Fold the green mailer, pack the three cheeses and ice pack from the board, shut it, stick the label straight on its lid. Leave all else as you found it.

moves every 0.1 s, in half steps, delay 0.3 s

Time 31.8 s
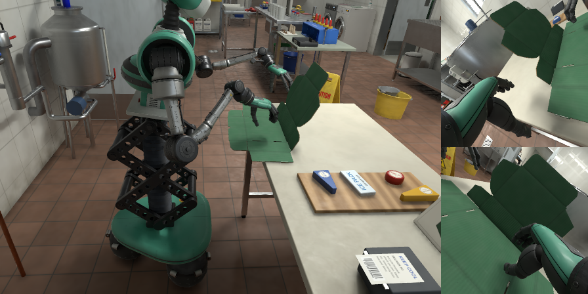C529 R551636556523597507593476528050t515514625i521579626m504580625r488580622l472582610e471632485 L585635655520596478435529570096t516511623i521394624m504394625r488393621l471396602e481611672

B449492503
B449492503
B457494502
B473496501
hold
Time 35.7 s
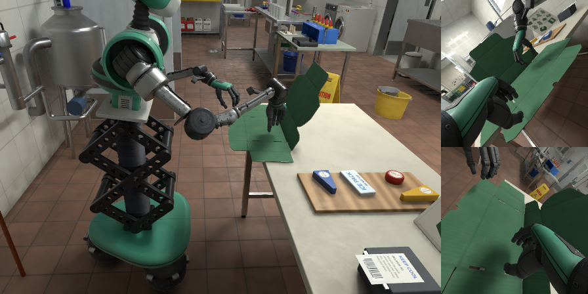C529 R559643557499600497524503597050t515514625i521579626m504580625r488580622l472582610e488610492 L516643602540590480419544539037t515479624i521427625m504426625r488425622l473423609e400627651

R499532498i499502500 L500526487
Ri499504501 L502510496498500497500
Ri499505501m500500501 L504502499
hold
Rt501501500i499507501m499500501
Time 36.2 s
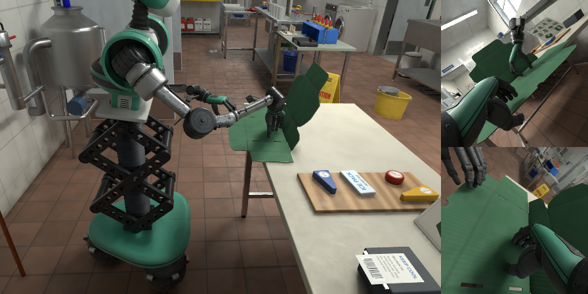C529 R559650560501600499524501597049t514514625i521576625m504579625r488580622l472582610e487612494 L515653595551583477425556535040t515481624i521426625m504426625r488425622l473423609e395628646

hold
Ri499508501 L507500502
Ri500509501 L510502503
Ri500510501m500501501 L508502501
R501530494t502501500
Ri500511502
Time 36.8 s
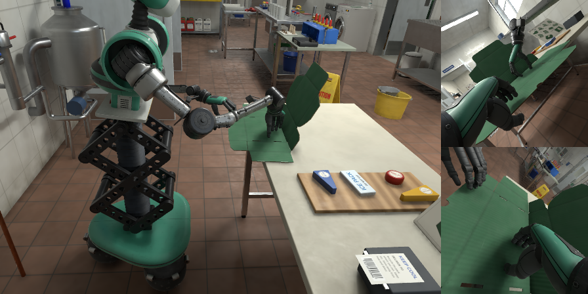C529 R559650560501600499523501597049t514514624i521576625m504579625r488580622l472582610e487612493 L515653595551583476425556535040t515481624i521426625m504426625r488425622l473423609e395628646

Rt502501500i500512502
Rm499500502 L514502499
Rt500501500i500513501 L534502499
Rt499500500 L547500499
Ri500514500 L543498497
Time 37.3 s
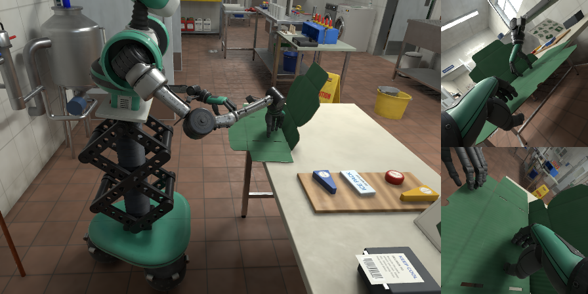C529 R559650560501600500524500597049t516515624i521576626m504580626r488580622l472582610e487612493 L516653595551583476425556535040t515481624i521426625m504426625r488425622l473423609e396628646

Ri500515500m500500501 L529482498501500502500
L517456499502500503500t499497500
Ri500514500 L522434499505504509500
Rt499499500m500499500 L538428496509508518500t499493500
L555436496514512527500t500492500
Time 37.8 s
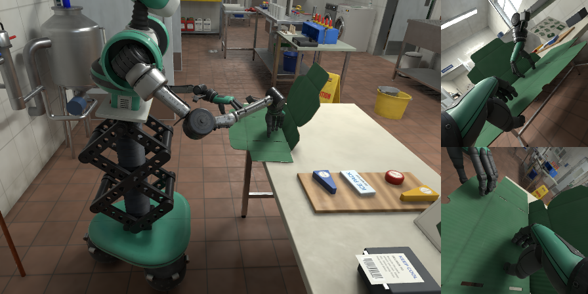C529 R559650560501600500524500597050t515515624i521579626m504580626r488580622l472582610e486612493 L524649594550583477424555535045t515485624i521426625m504426625r488425622l473423609e404632645

L565454496516510531500t500491500e644502503
L570472496517508532500t500491499e639492491
L570488496517504532500t500490499
L570500496519500531500t500489498
Rm500498500 L568512496518500529500t500488498
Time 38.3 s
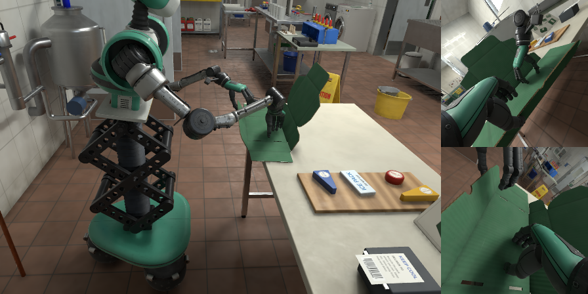C529 R560650560501600500524500597051t515515624i521580626m504581625r488580622l472582610e486612493 L536636594529594484418533547045t515486625i521426625m504426625r488425622l473423609e433633646

Rt499498500i501510500 L563520497515500526500
Rm500497500 L554526498513500523500t499489498
Ri501509500 L540524499511500517500
L523516500
hold
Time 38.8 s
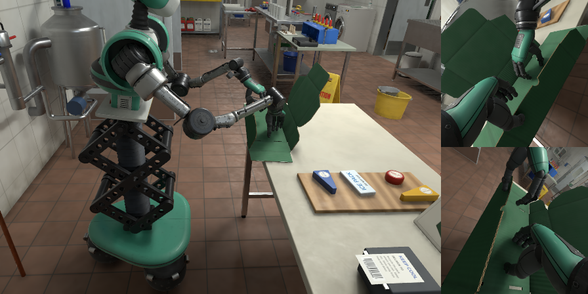C529 R560650560501600500524500597051t515515624i520581625m504581625r488580622l472582610e486612493 L550639593504600498413505550040t516481624i521426625m504426625r488425622l473423609e459626640

Rt499498500i502508500 Lt498493499
Rm501496500
Ri502507500 L508508501t497497500i500498500m500497500r500498500l500497500
Rt499498500 L516510501500504500500t497499500
L518510501t497500500i500498500m500498500l500498500
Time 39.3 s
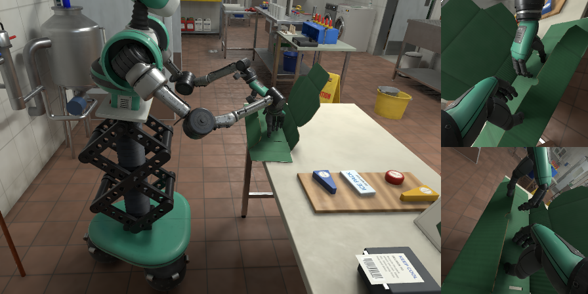C529 R560650560501600499524500597051t515515624i521581625m504580625r488580622l472582610e486612493 L552640593500600500413500550037t516478624i521426625m504426625r488425622l473423609e462624639

L518510501500504500500t497499500
Ri502506500m500496500 L514510502t496501500i500497500m500498500r500497500l500498500
Ri502506500 L511510501500502500500t495500499
Ri501505501 L510510500t494501499i500496500m500496500r500496500l500496500
Rt499499500m500498500 Lt494501499i500497500r500496500
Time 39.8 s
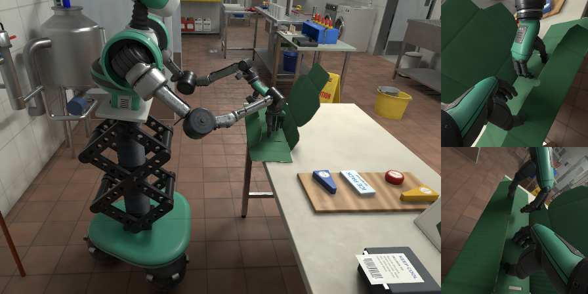C529 R560650560501600499524500597052t515514624i521582625m504580625r488580622l472582610e486612493 L554640593500600500415500552047t517484625i521422625m504422625r488422622l472419609e464623638

Rt500506500i500498501 L508510501t494500499
Rt501512499i499493500m500498500 L508510501t494499499m500499500l500499500
Rt501514499i500492500 L508508501t494501500i500497500m500497500r500497500l500497500
Rt501510499 L508508501
Rt500503500i500493500 L508510501t495502500i500495500m500495500r500496500l500496500
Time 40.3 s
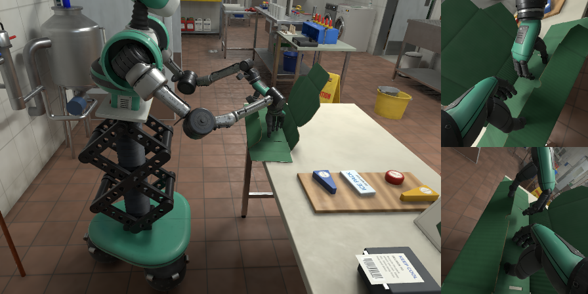C529 R560650560501600499524500597050t515516624i521582625m504578625r488580622l472582610e486612493 L555640592500600500415500552056t515490624i521419625m504419625r488417622l472416609e465623638

Rt500497500i500495500m500501500
Rt500495500i500496500m500502500 L508510501
Rt500494500i500497500 Lt496499500
Rt500494501 L507510500t497501500i500497500m500497500r500497500l500498499
Rm500502501 L507510500
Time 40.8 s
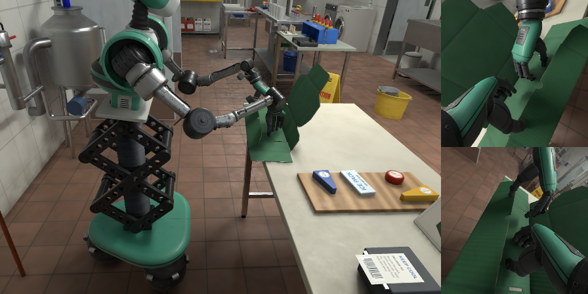C529 R560650560501600500524500597040t515523623i521580625m504576625r488580622l472582610e487612494 L556640592500600500415500552066t514495624i521413625m504413625r488413622l472411609e465622637

Rt500495501 L507510500m500498500
Rt500494501i500498501 L507510500t498498500
L507510500t498500500i500497500m500497500r500497500l500497499
L507510500
L507510500t498501501i500496500m500496500r500496500l500496499
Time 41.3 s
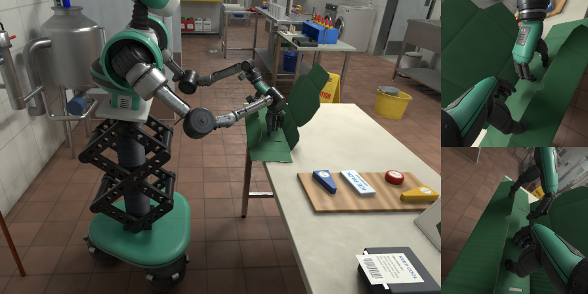C529 R560650560501600499524500597042t515521623i520581625m504577625r488580622l472582610e487612494 L557640592500600500415500552073t514498624i521411625m504411625r488410622l472409608e466622637

L507510500m500497500r500497500
L507510500
L506510498
L506510498t498500500i500497500m500497500r500497500l500498499
L507510500t499499500
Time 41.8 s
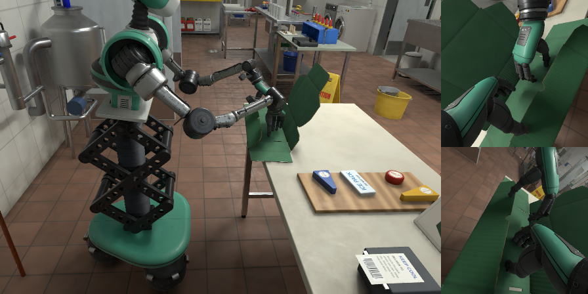C529 R560650560501600499524500597045t515519624i520581625m504577625r488580622l472582610e487612494 L558640591500600501415500552082t514503624i521406626m504406625r488406622l472404607e467621636

L509510498t499501500i500495500m500496500r500495500l500496498
Lt499501500m500497500r500497500
L506510498
L507510500t499498501l500498499
Lt499497501
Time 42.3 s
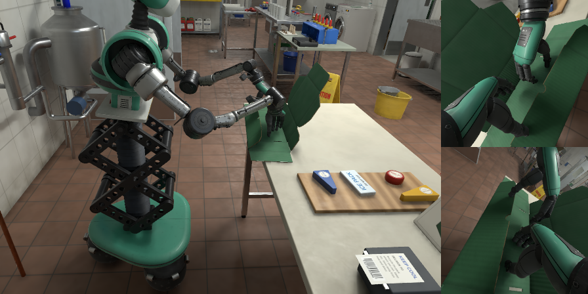C529 R560650560501600499524500597045t515519624i520581625m504577625r488580622l472582610e487612494 L559640591500600501415500552091t514508624i521401626m504402625r488401622l472403606e467621636

Lt499496501
Lt499495501
Lt499494501
hold
L490504500t498494501
L464490500501500504500t498493501
L441486508505496509500t499494501
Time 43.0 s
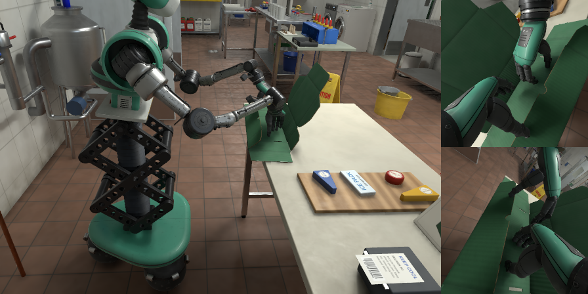C529 R560650560501600499524500597045t515519624i520581625m504577625r488580622l472582610e487612494 L559640590500600501415500552092t515508624i521400626m504401625r488400622l472402606e468621635

L427496521508486517500
L434512528510478520500
L454524528509478518500t501500500
L475538520505484514500t501503500
L493554510
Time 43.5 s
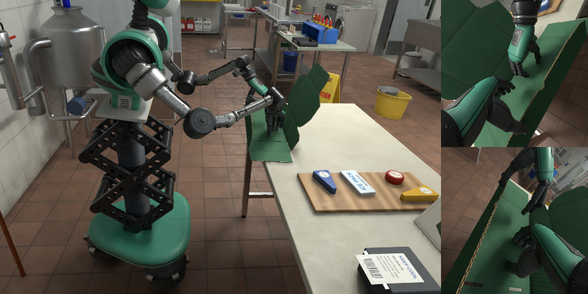C529 R560650560501600499524500597045t515519624i520581625m504577625r488580622l472582610e487612494 L545638594491599505411489545086t514502625i521400626m504401625r488400622l472402606e462624639

L502558503t501503500
L504554499501500502500
R497526492 L504540499
R497518492 L502530499m500500501r500501500l500499500
R497502492495504504500t500497500 Lt500494501i500503501m500500501r500506500l500503501
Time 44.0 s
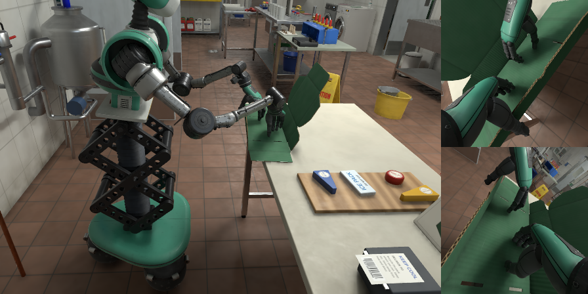C529 R560650560501600499524500597045t515519624i520581625m504577625r488580622l472582610e487612494 L541649597485599506409484538091t515507625i521400626m504402625r488400622l472402606e457626640

R495474494495508504500t500497500i501497500m500501500 L498528501t500488502i500505501m500501501
R492446493497512502500t500503500i501496500m500496500r500495500l500496500 Lt500491502
R487428493500520500500i501495500 Lt500496500r500502500l500502501
R476430488503528498500t500510499m500497499l500496500 Lt500502500i500502500
R467434483506534498500t499500500i500499500m500499500l500500499 Lt500504499i500501500
